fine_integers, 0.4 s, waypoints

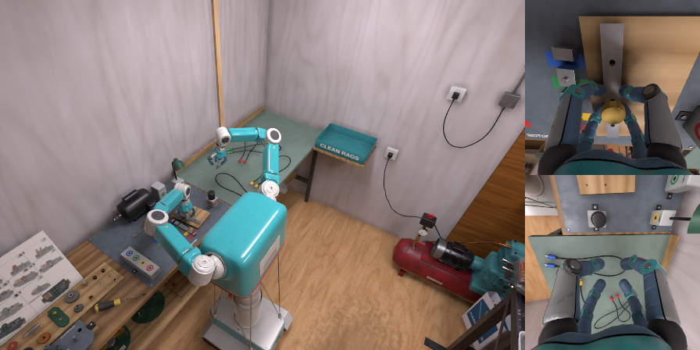R 397 -289 1153, 25 1 -97, 68 -71 17, 34, tips 0 -24 123, 24 0 123, 0 23 123, -24 0 123. L 453 -53 890, -1 0 -100, 76 -65 -1, 28, tips 0 21 122, 21 0 122, 0 -21 122, -21 0 122. Base. Camera -468 750 2226, 36 -67 -65, -86 -51 4
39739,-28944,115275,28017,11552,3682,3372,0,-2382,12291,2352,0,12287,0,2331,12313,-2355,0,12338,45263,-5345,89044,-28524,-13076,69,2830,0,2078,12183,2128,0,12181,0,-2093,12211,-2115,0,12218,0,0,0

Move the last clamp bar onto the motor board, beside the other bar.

39733,-28947,115272,28017,11551,3682,3360,0,-2391,12290,2394,0,12308,0,2365,12325,-2390,0,12349,45330,-4356,91556,-28528,-13078,63,1330,0,769,11545,140,0,11136,0,-19,11150,-33,0,11148,0,0,0
